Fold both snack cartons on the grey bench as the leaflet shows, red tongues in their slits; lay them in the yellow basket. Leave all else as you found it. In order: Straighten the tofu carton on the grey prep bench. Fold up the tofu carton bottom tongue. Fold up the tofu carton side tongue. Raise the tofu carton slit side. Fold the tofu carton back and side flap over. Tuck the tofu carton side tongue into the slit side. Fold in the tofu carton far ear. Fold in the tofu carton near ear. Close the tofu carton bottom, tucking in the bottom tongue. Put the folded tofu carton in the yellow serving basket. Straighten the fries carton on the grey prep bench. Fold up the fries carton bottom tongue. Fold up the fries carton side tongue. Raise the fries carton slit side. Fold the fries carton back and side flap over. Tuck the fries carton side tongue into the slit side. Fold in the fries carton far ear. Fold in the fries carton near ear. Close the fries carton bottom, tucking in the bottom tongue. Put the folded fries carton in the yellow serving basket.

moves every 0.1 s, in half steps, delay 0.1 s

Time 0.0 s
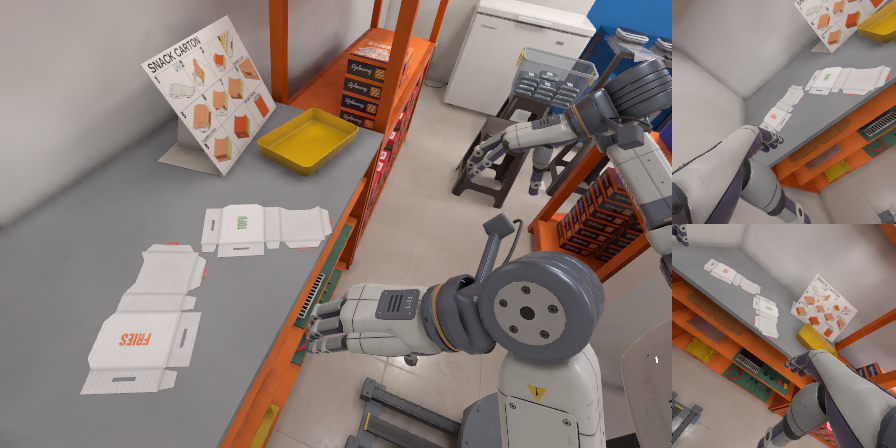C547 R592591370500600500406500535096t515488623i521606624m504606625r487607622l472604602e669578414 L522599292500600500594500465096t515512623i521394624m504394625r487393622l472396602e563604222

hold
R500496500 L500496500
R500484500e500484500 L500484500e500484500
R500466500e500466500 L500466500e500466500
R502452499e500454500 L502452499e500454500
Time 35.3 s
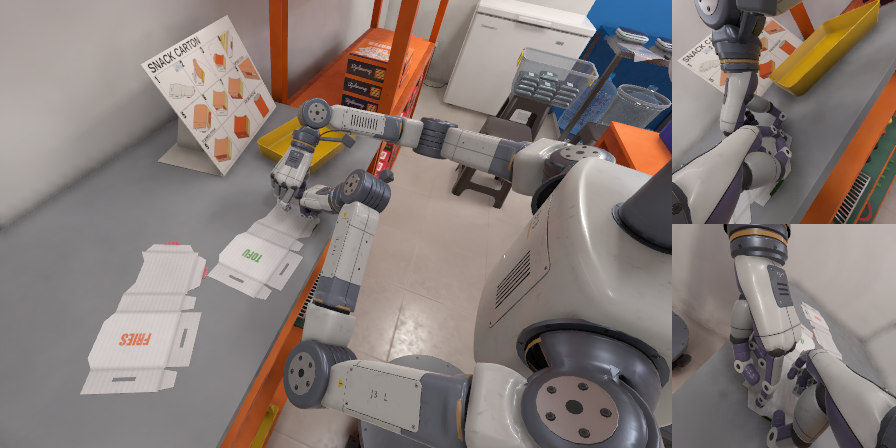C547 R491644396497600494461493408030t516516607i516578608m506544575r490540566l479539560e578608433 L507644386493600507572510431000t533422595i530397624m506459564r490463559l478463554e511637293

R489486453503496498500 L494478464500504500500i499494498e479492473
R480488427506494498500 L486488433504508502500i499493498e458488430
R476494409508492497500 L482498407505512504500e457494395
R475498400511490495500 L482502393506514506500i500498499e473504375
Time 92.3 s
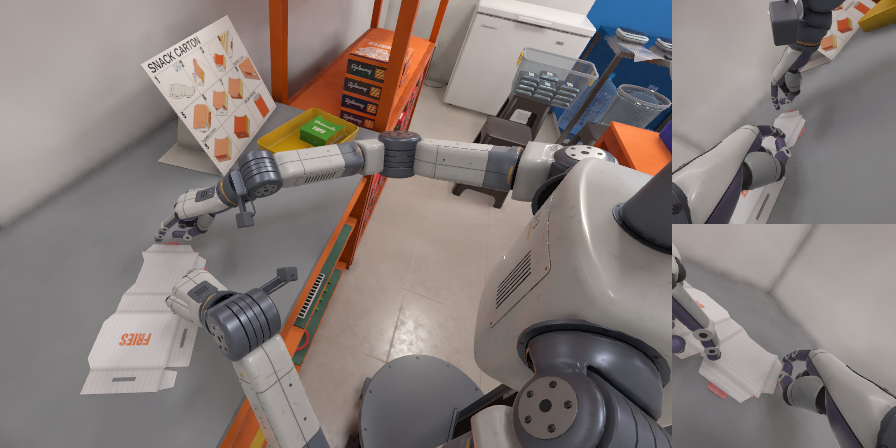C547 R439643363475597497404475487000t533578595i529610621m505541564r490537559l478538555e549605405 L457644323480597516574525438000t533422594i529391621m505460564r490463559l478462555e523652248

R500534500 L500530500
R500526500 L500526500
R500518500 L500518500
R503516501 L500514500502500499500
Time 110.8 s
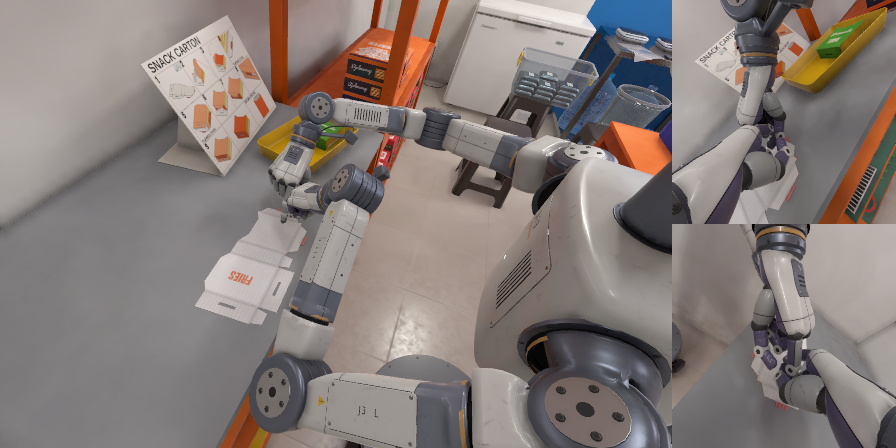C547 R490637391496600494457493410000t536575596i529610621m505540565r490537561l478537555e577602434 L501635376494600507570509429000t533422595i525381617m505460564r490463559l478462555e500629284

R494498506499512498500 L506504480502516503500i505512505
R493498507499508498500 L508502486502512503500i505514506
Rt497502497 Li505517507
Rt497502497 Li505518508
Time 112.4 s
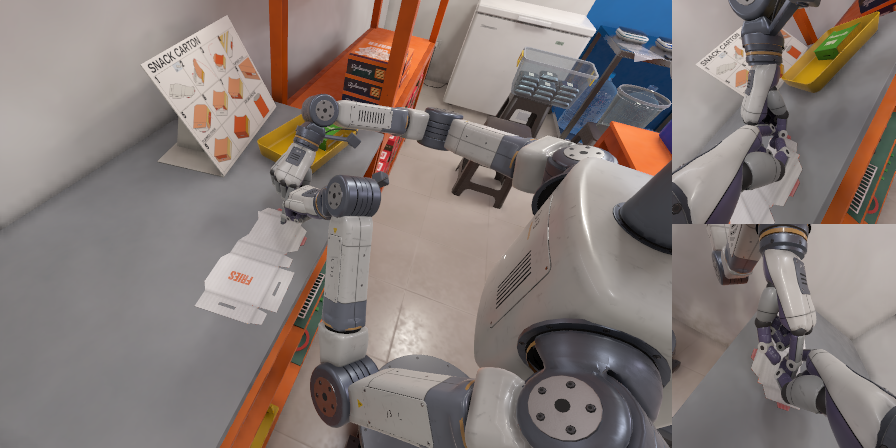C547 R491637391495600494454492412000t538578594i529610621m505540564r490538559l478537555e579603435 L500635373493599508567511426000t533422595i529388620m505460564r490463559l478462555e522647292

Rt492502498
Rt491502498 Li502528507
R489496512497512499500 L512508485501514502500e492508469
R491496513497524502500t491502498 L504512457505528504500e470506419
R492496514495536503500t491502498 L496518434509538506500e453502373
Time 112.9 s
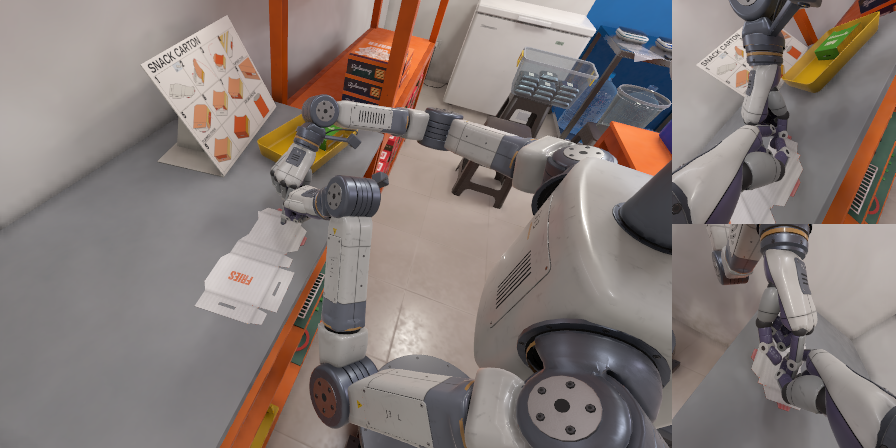C547 R491638390495600494452492413000t537578594i529610621m505540564r490538559l478537555e580603436 L500635373493599509566511426000t533422595i529387620m505460564r490463559l478462555e521647290

R493496519495542503500 L494520419510542508500e463504355
R491496527495544503500t491500499e535492518 L493524414511542507500i498533510e489508358
R492496536495544503500e535490518 L492528413511542507500i497540513
R493496542493546504500t490497502e537492517 L492530415509536506500i495548518
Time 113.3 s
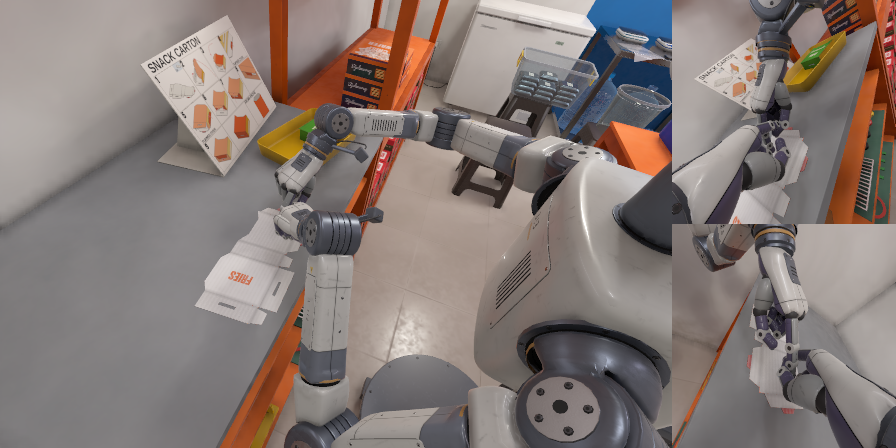C547 R492639387490599494435489425000t537583591i529610621m505540564r490538559l478537555e586603439 L496638361492598518546520413000t533422595i535368608m505460564r490463559l478462555e514647267

R499492522488542503500t494499499 L491534433509524506500i493534510
R506504501490540504500t503498502 L492524460i498492498
R507504500494538506500t505498502 L495514484503504501500i501482497
R507506500494536506500 Li499483497
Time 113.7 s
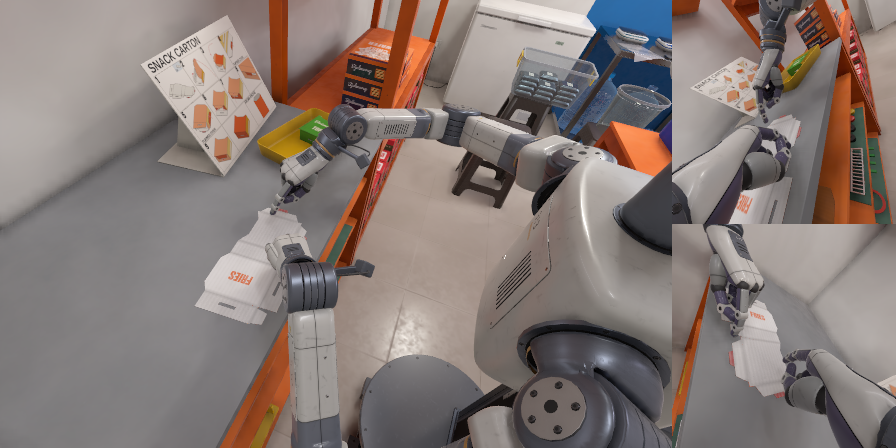C547 R491638393485599495415484449000t528579593i529610621m505540564r490538559l478537555e593602441 L495643348492597524529525408000t533422595i530410626m505460564r490463559l478462555e517648246

R507504500496536505500 Li499488497
R507504500496536505500t501500500
R507506500497536507500
R507512500497538507500
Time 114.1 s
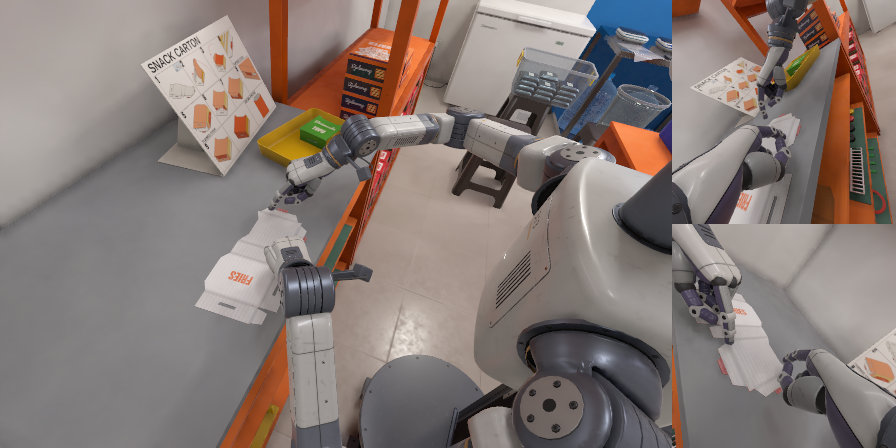C547 R493639393480598497406480473000t532578594i529610621m505540564r490538559l478537555e597605442 L494644347492597525529526408000t533422595i529391622m505460564r490463559l478462555e518648245

R507520500496538505500 L500500500
R509524499498532504500
R507522500498524504500
R504514500499516503500
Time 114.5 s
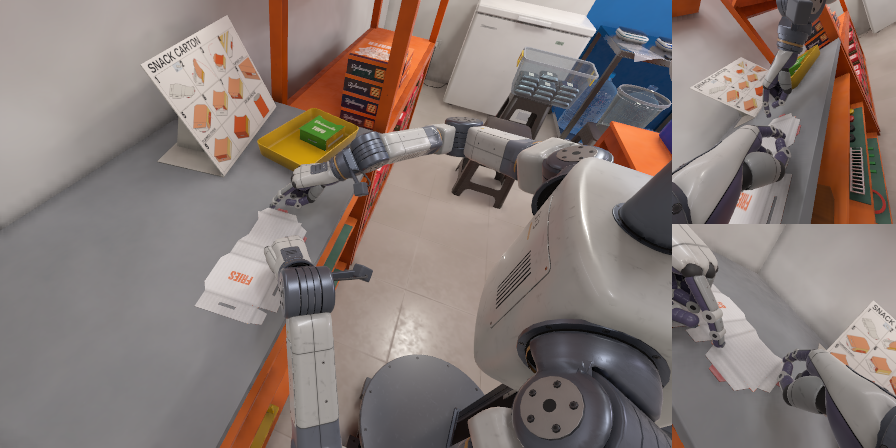C547 R494643393476597500403476498000t533578594i529610621m505540564r490538559l478537555e598611440 L494644347492597525529526408000t533422595i529391622m505460564r490463559l478462555e518648245

R503508501
R502502499500502500500
R500500500
hold
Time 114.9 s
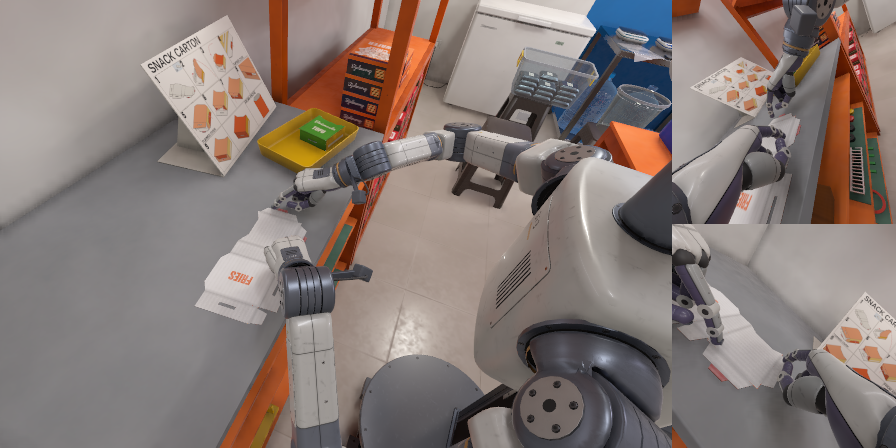C547 R495645393474597501404474506000t533578594i529610621m505540564r490538559l478537555e599613439 L494644347492597525529526408000t533422595i529391622m505460564r490463559l478462555e518648245

hold
Le517514515
Le535530533
Le544538543
Le544536548
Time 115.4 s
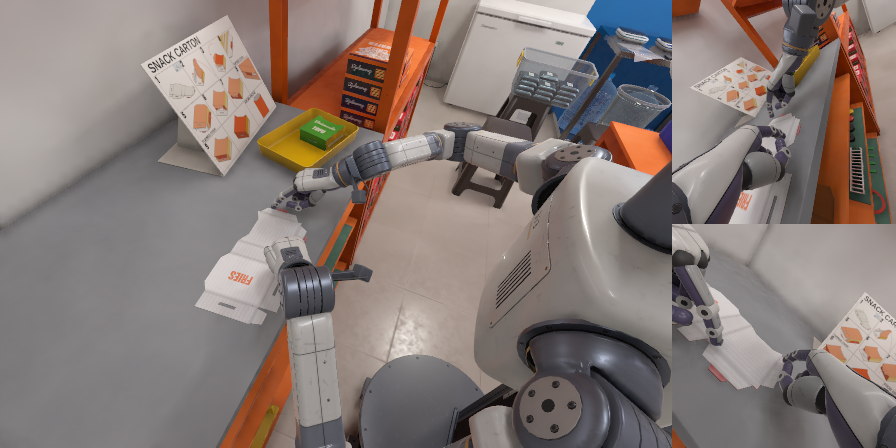C547 R495645393474597501404474505000t533578594i529610621m505540564r490538559l478537555e599613439 L494644347492597525529526408000t533422595i529391622m505460564r490463559l478462555e521651248

Le537528540
hold
hold
hold
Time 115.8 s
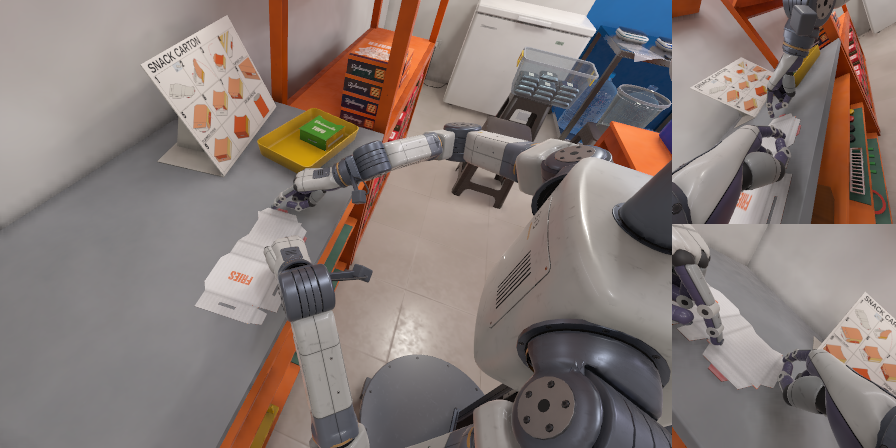C547 R495645393474597501404474505000t533578594i529610621m505540564r490538559l478537555e599613439 L494644347492597525529526408000t533422595i529391622m505460564r490463559l478462555e528656256

R500514500 L500514500
R500528500e503506498 L500528500
R502530499 L502530499
R500522500 L500524500500502500500
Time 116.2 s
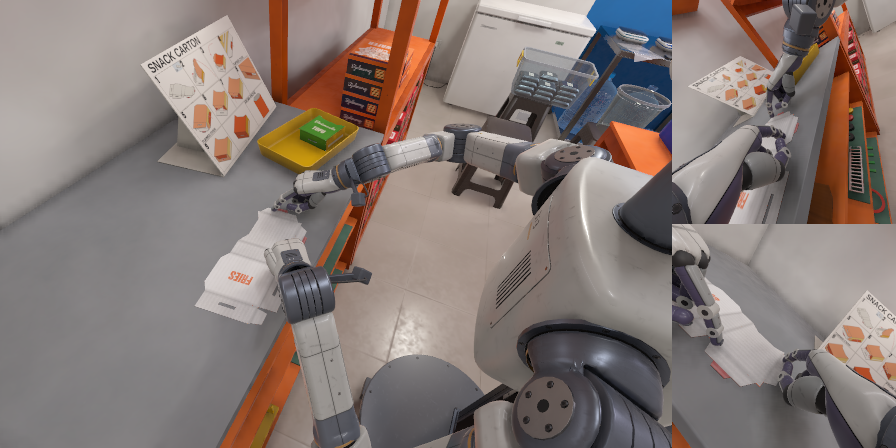C547 R495647393474597501403474505000t533578594i529610621m505540564r490538559l478537555e599614439 L494647347492597525529526408000t533422595i529391622m505460564r490463559l478462555e530657254

R500516500 L500516500
R501514502 L500512500
R504514502i500497501 L500510500
R509512504501498497500i500496502 L500510500
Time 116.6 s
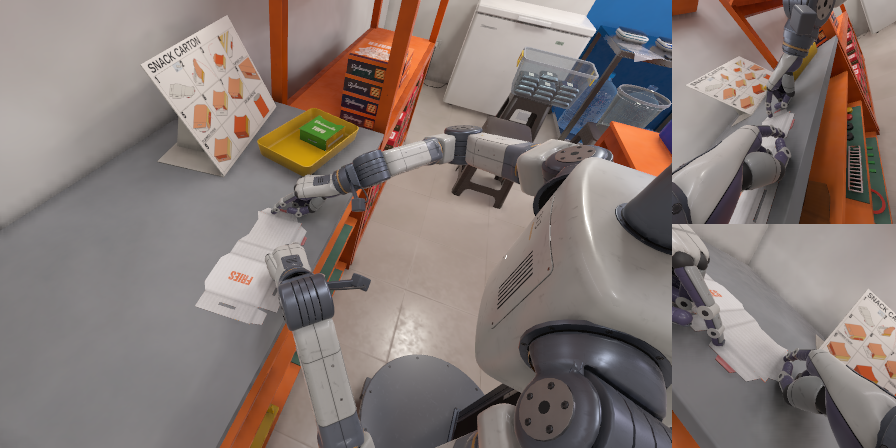C547 R495649393473596501404473505000t533578594i529613620m505540564r490538559l478537555e600615439 L495649347492596526528527408000t533422595i529388621m505460564r490463559l478462555e532657253

R518512505501494497500i500495502 L502508496497502499500i500503501
R526510507500492496500i500493503 L504508495496504500500
R533508508500490496500i500491503 L506506494496504500500i500505502
R535508506501490497500 L506506494496504498500i500507502
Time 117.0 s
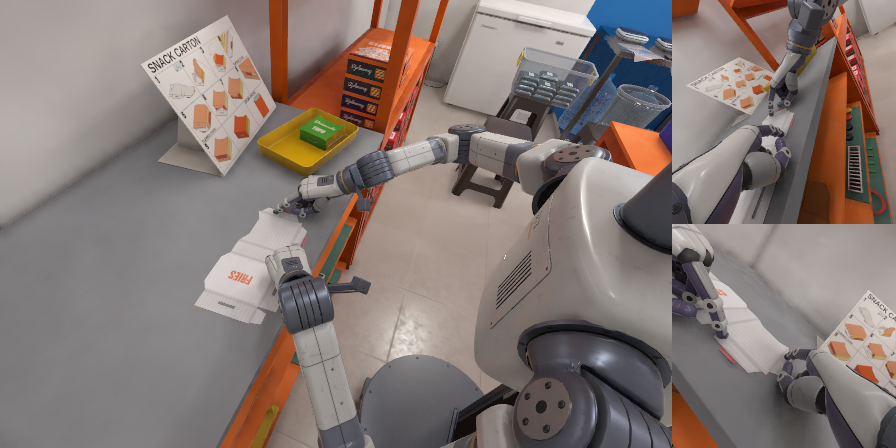C547 R498650394472596501404472502000t533578594i529617619m505540564r490538559l478537555e604614440 L495650346492596526527527408000t533422595i529386620m505460564r490463559l478462555e532658251

R527508505501492497500 L503506493496504498500
R517506501i500491504 L501504494i500508503
R510496501i500490504 L501496497i500507503
R504484500500498496500i499489504 L499484498
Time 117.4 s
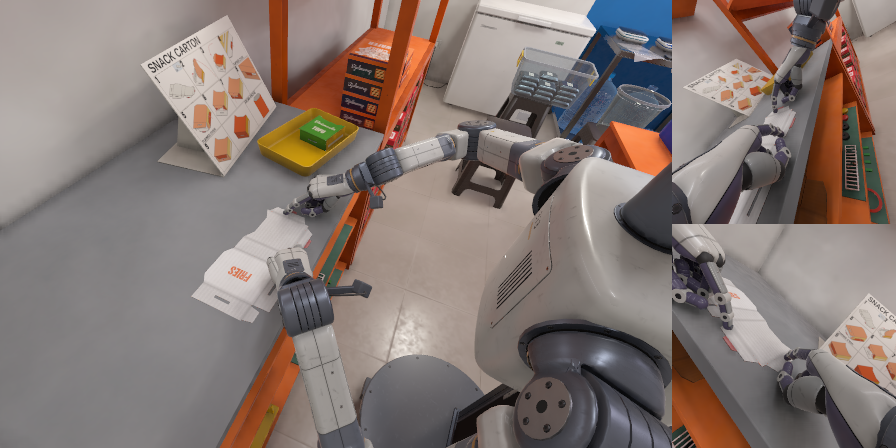C547 R503650394472596499404472497000t533578594i529615619m505540564r490538559l478537555e609612442 L496650345493596526525527407000t533422595i529386619m505460564r490463559l478462555e532657250

R503476501i499488504 L499476498i500508503
R500470500i499492503 L500472500i500504501e486496516
R500456500i500502500 Li500498499
R500446500i500506498 L500492500i500496499
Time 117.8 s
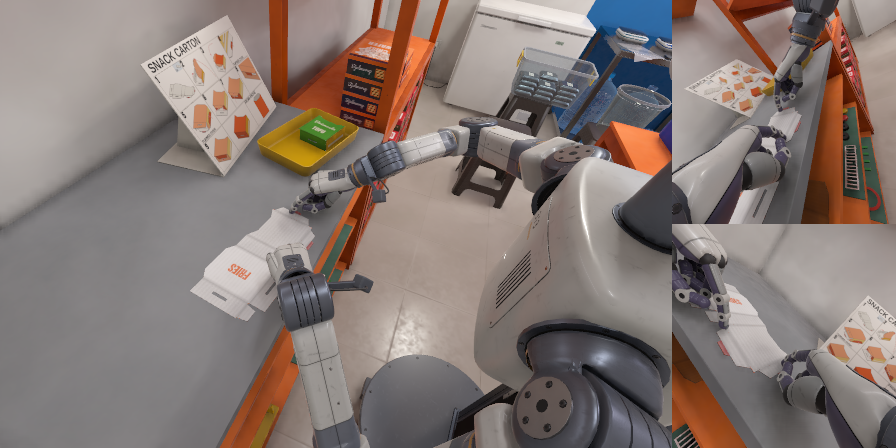C547 R504646394474596499404474496000t533578594i529603624m505540564r490538559l478537555e609609443 L496645345493597525525526407000t533422595i529395623m505460564r490463559l478462555e529656252

R500460500i500507498 Li500496499
R500484500
hold
hold
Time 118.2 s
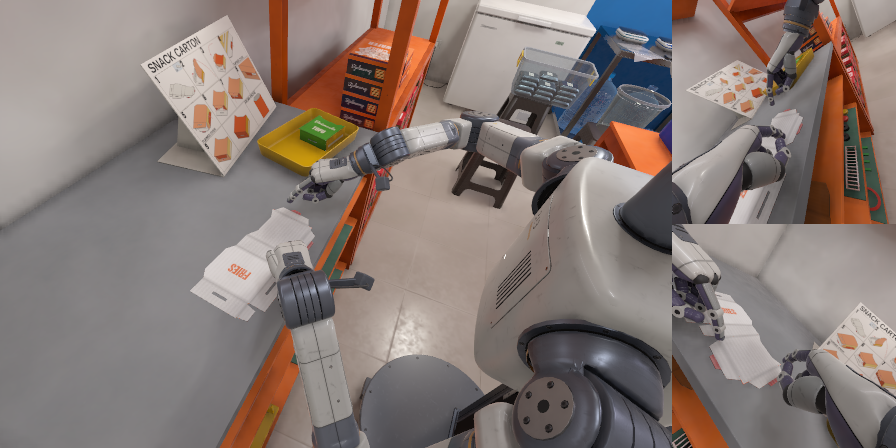C547 R504638394474597499404474496000t533578594i529610622m505540564r490538559l478537555e608606444 L496644345493597525525526407000t533422595i529391622m505460564r490463559l478462555e529656253

hold
Rt500498503i499500500
Rt499485516i496499501m501501502r500500501
Rt494456530i492498501m501501505r500500502
Rt489430528i490496502m501503508r500500503l501501502
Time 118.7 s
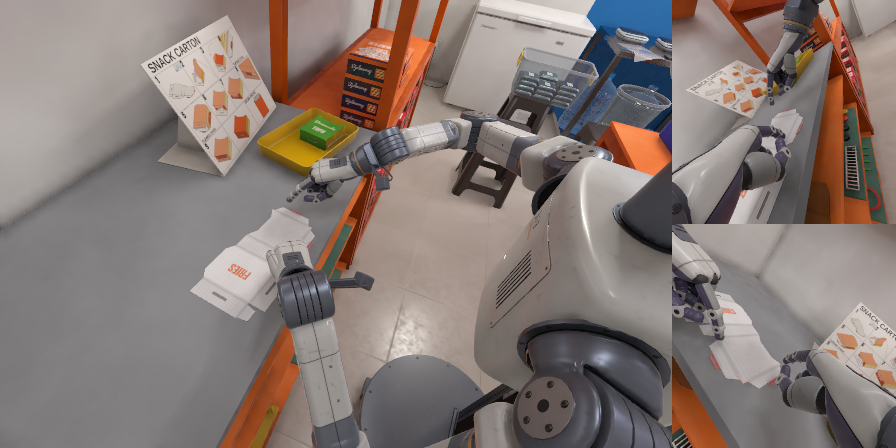C547 R504638394474597499404474496000t532570604i526610622m506540565r490538559l478537555e608606444 L496644345493597525525525407000t533422595i529390622m505460564r490463559l478462555e529656253

Rt486428513i491496501m500502507r500502506
Rt488452501m500502505l501501502
Rt492474496m500501503
Rl500500501
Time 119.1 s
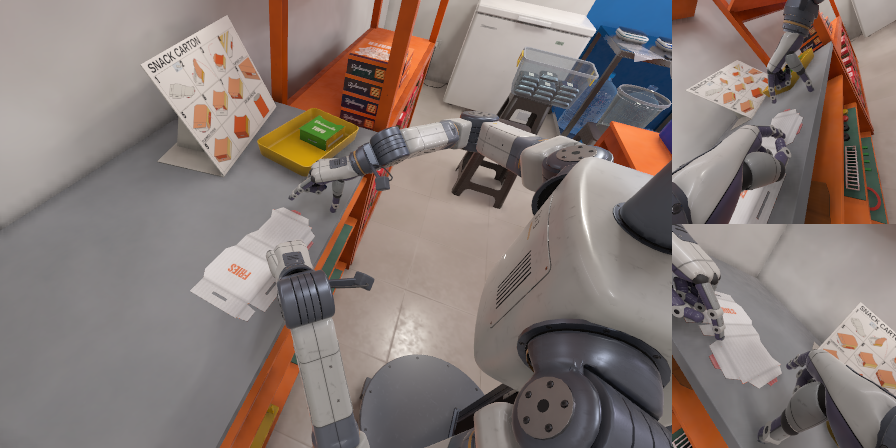C547 R504638394474597499404474496065t517495625i516605624m506543573r490540565l479538557e608606444 L496644345493597525525525407000t533422595i529390622m505460564r490463559l478462555e529656253

Rr500501501l500500501
Rl500500501
Rl501501501
hold
R500498496t500515501i499483500l500501501 L497498502500504500500
R499492491500502500500t500516500i499481496 L492494505498510501500
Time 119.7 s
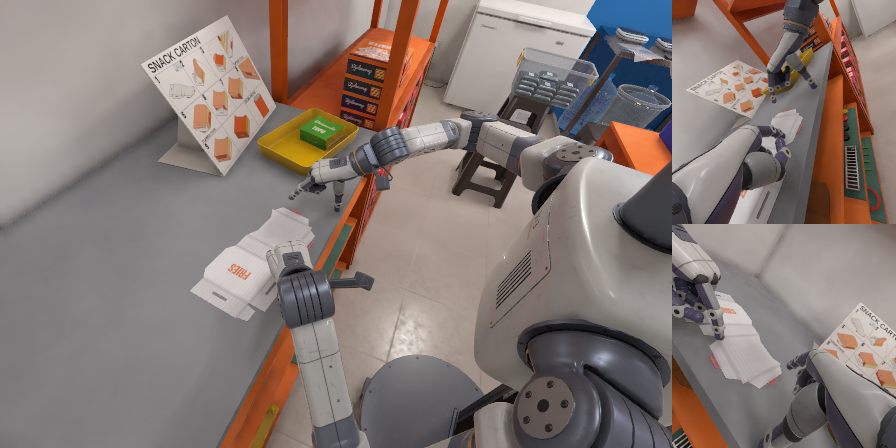C547 R504638394474597499404474496072t515488623i516605623m506543574r490541566l479539559e608606444 L496644345493597525525525407000t533422595i529390622m505460564r490463559l478462555e529656253

R497484483501506497500t500514498i500484493l500500501 L485490507496518500500
R493478474500510496500t500510492i501488484e461496494 L482488509491528501500
R492480465498514494500t500512485i500496493 L482488509491534501500
R492490465498518494500t501510486i501496493 L484490508491536501500
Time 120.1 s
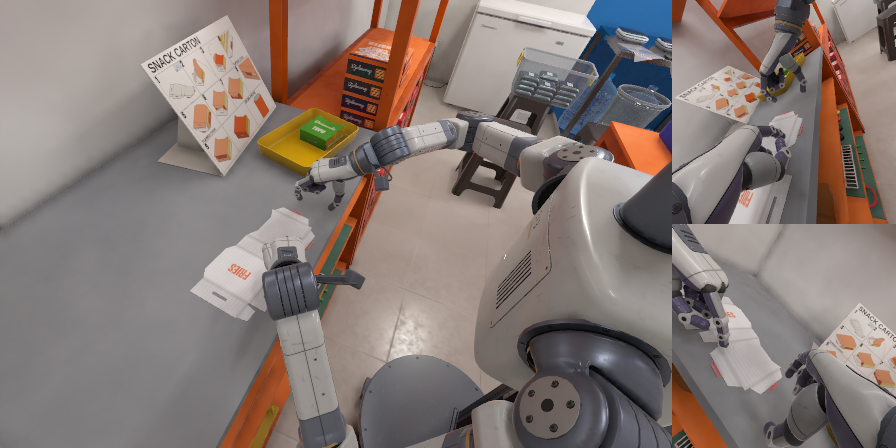C547 R503635391475597500403475500042t515506621i515582616m506543574r490541566l479539560e603606443 L493643346496597522513522403000t533422595i529390622m505460564r490463559l478462555e522653255

R493500467499522491500t500504491i500498496 L487492506490536499500
R492502469499522491500t499500499i500498499 L489492505488538500500
R492504469499522491500t500504500i501495499m500500498r500500498l500500498 L487494506491538501500
R494506471499522491500t500502500i500499500m500501500r500499500l500500499 L484498508491536501500
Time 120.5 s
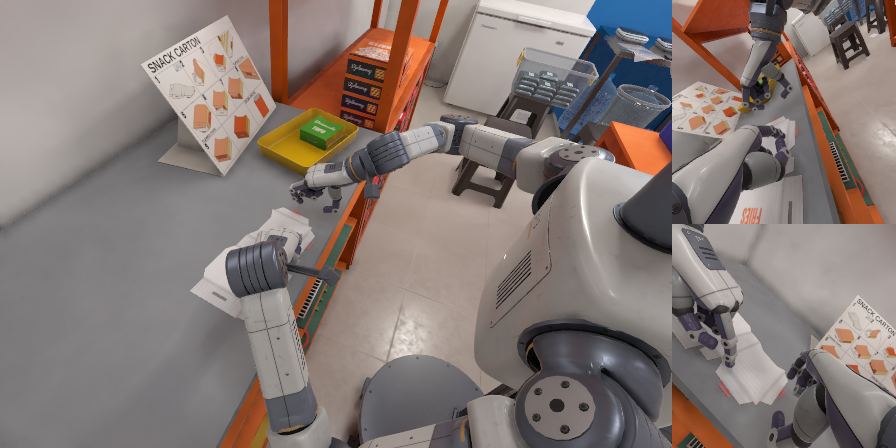C547 R502634384481598502403481515031t516515608i516578608m506543574r490541566l479539560e592608439 L491641347500599515486515402000t533422595i529390622m505460564r490463559l478462555e512646259

R494506471499522491500t501505498i501496498m500500498r500500498l500500499 L482506509493532500500
R492506469497522492500t500499498i499502499m500500501r500500501l500500501 L484512508493524500500
R494506468497522492500t500498499i500502499 L489512505496514500500
R494508468500522493500 L493506504498506501500
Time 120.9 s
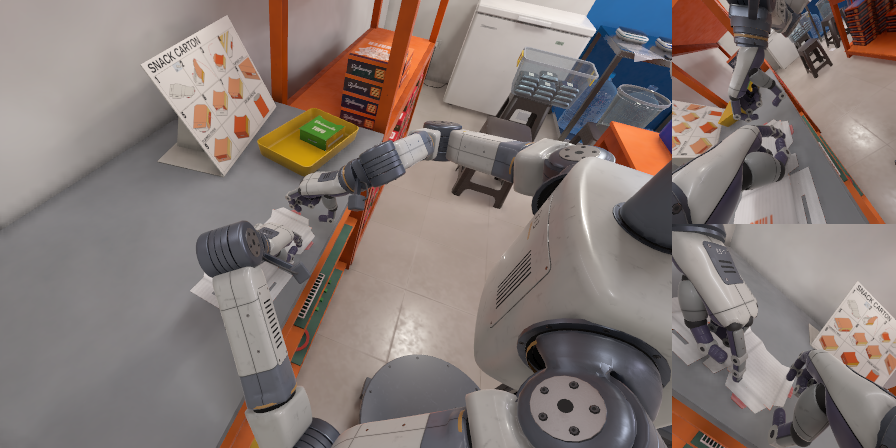C547 R501636378487599503406487530026t516519607i516575608m506543573r490540565l479539559e581611433 L487642349503600509464509407000t533422595i529390622m505460564r490463559l478462555e506640263

R494514468500520493500
R493526467498516494500e461510468
R494532471500510496500
R496526479501506497500
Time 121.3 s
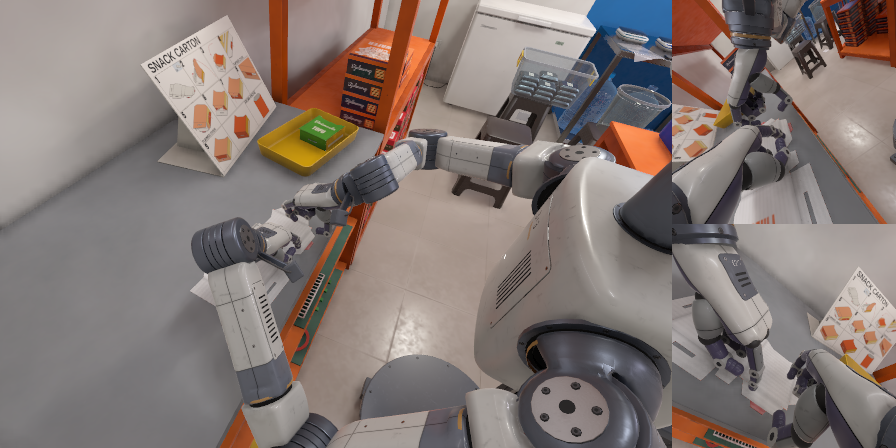C547 R500639371493600503410492543029t516516607i516577607m506543574r490540566l478539559e571613426 L487643349503600508462508408000t533422595i529390622m505460564r490463559l478462555e506639264

R499524487
R500526496500502500500
R500530500
R500526500
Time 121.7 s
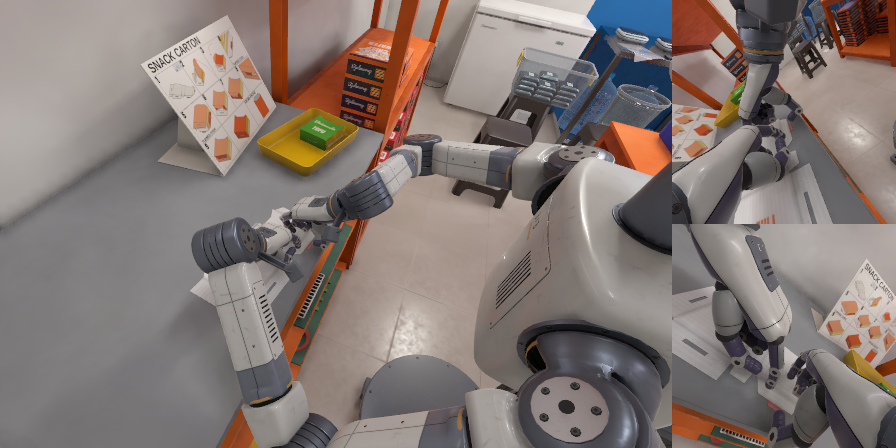C547 R499644368494600504412493546029t516516607i516577607m506543574r490540566l478539559e569616423 L487643349503600508462509408000t533422595i529390621m505460564r490463559l478462555e506640264

R500516500
hold
hold
hold
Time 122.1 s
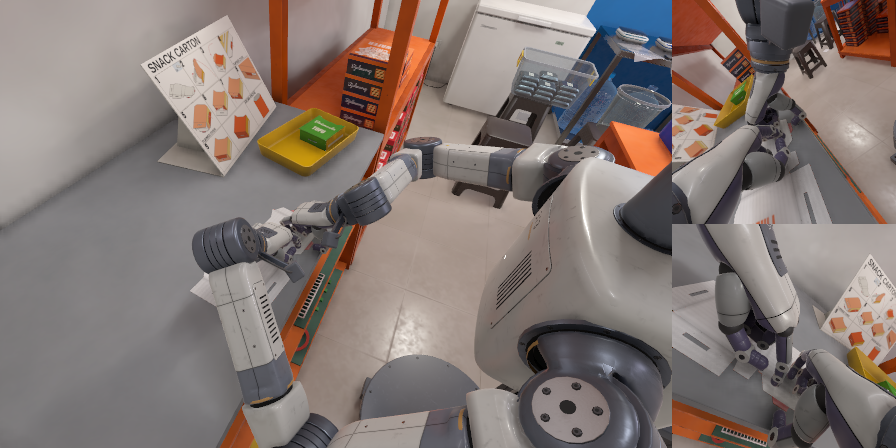C547 R499647368494600504412493546029t515517607i516577607m506543574r490540566l478539559e570617423 L487643349503600508462509408000t533422595i529390621m505460564r490463559l478462555e506640264

Rt501499500
hold
R498506501 L500506500
L498512501499500498500
R497506502 L497520499
L498524501
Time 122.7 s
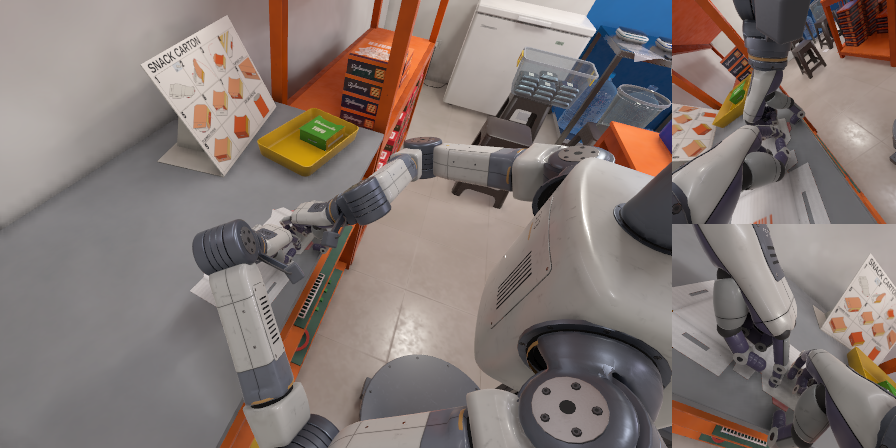C547 R499647368494600504412493546029t515516607i516577607m506543574r490540566l478539559e570617423 L487644349503600508462508408000t533422595i529390622m505460564r490463559l478462555e506640264

R498506504 L500526500
R498506504t501499500 L500522500
R492506505 L500522500
R486506509
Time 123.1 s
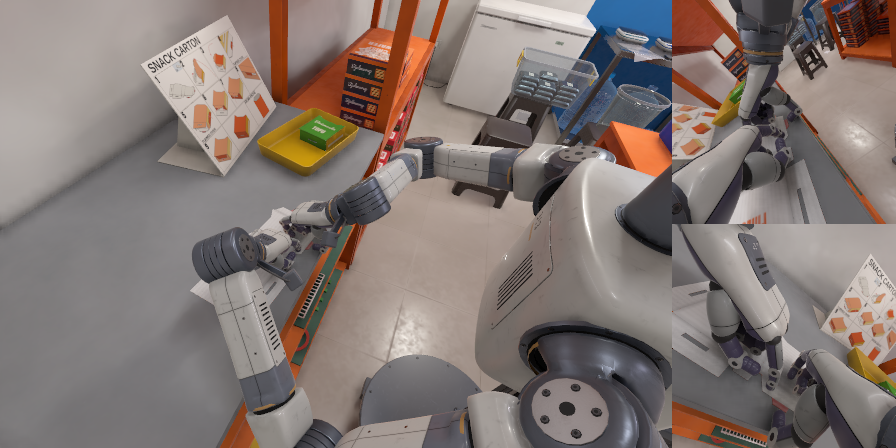C547 R499647369494600504412493546030t516516607i516577607m506543574r490540566l478539559e570617423 L487647349504599510462511408000t533422595i529388620m505460564r490463559l478462555e507641263

R488504507 L499518503i500503501
R494502506 Li500504502
R496498505
R496494505 Li499505502
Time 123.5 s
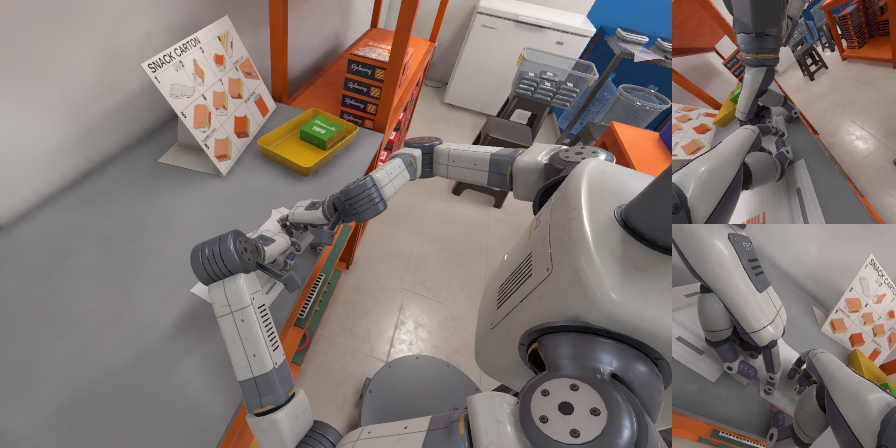C547 R497647369494600504412493546030t517515607i516577607m506543574r490540566l478539559e570617423 L487647349505599511462512408000t533422595i529388620m505460564r490463559l478462555e508642263

R495492503
R498492501t500501500 Li499506502
R503496498
R510500496 Li499506503
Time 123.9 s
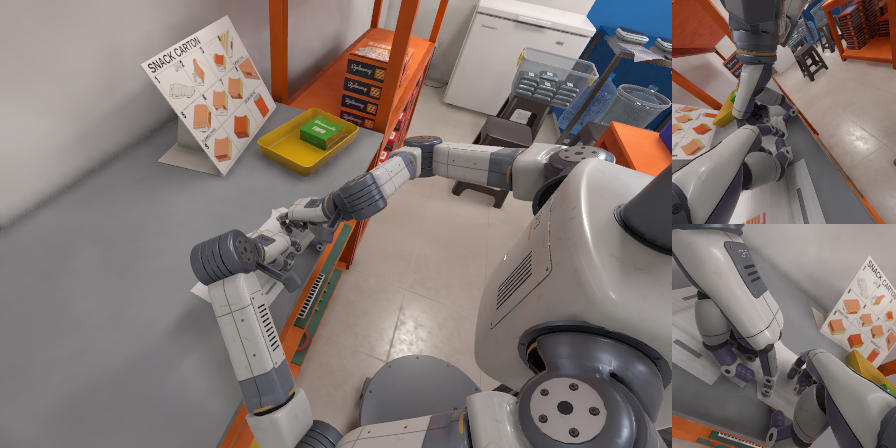C547 R497645370494600504412493546030t517516607i516577607m506543574r490540566l478539559e570617423 L487647349505599511462512408000t533422595i529388620m505460564r490463559l478462555e508642263

R508508497 Li499507503
R503514501t499500500
R495512503
R490508506 Li498508503
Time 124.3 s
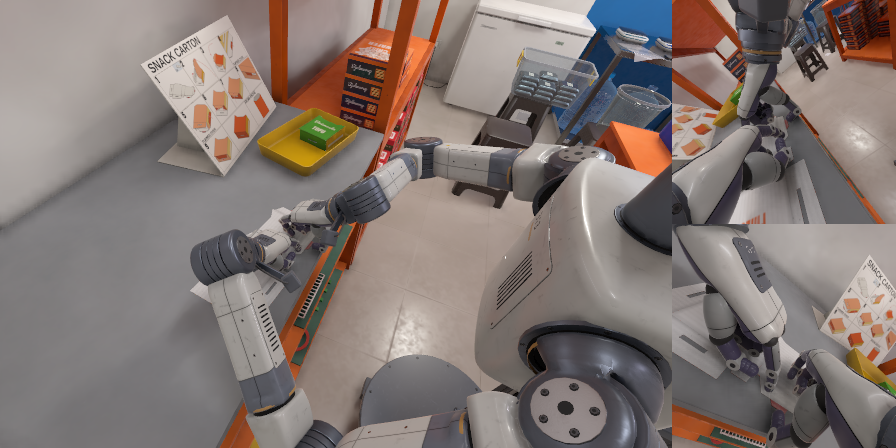C547 R498647369494600504412493546030t516516607i516577607m506543574r490540566l478539559e570617423 L487647349505599511462512408000t533422595i529389621m505460564r490463559l478462555e508642263

R490500506
R492496505
R493496504 Li499508503
R492498505
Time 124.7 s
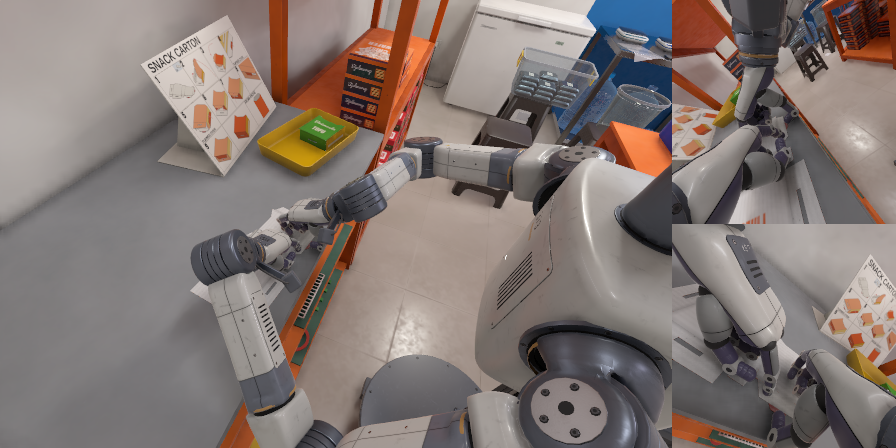C547 R497646370494600504412493546030t516515607i516577607m506543574r490540566l478539559e570617423 L487647349505599511462512408000t533422595i529389621m505460564r490463559l478462555e508642263

R490500504t500501499 Li499509503
R489500505
R488504507
R486506509 Li499509503
